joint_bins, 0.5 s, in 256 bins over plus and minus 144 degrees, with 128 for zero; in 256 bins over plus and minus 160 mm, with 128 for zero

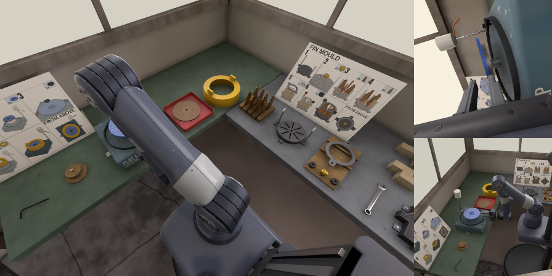R joints -13 57 130 13 -93 91, 494 48 132, 100 0 -7, -7 -1 -100, 22. Torso joints 499. Base. Camera -4 107 714, 43 -37 -82, -65 -76 0

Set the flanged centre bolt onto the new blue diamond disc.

133 109 127 125 163 95 97 128 128 128 128
